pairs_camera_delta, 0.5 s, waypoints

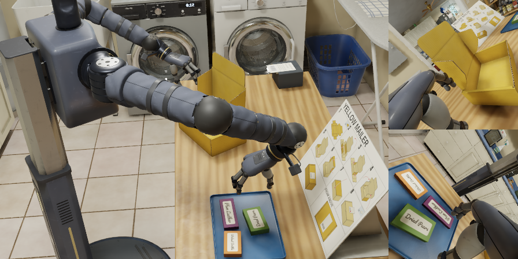R 180 174 1507, 3 70 71, -99 10 -6, 79, tips 15 0 125, 23 94 126, 6 94 125, -10 40 66, -22 39 59. L -24 -189 2014, 38 85 36, -81 12 57, 73, tips 15 -3 124, 24 -90 126, 6 -91 125, -10 -40 66, -21 -39 60. Base. Camera 1084, -7 -84 -55

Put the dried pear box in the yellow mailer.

R: position x=+12 y=+20 z=-27 rotation rx=-0.7 ry=-3.7 rz=-2.8 grip=+1 thumb thumb_x=+0 thumb_y=+0 thumb_z=+0 index index_x=+0 index_y=+0 index_z=+0 middle middle_x=+0 middle_y=+0 middle_z=+0 ring ring_x=+0 ring_y=+0 ring_z=+0 little little_x=+0 little_y=+0 little_z=+0 | L: position x=-1 y=+1 z=+0 grip=-1 thumb thumb_x=+0 thumb_y=+0 thumb_z=+0 index index_x=+0 index_y=-1 index_z=+0 middle middle_x=+0 middle_y=+0 middle_z=+0 ring ring_x=+0 ring_y=+0 ring_z=-1 little little_x=+1 little_y=+0 little_z=-1 | base forward=+0 left=+0 turn_left=+0.0
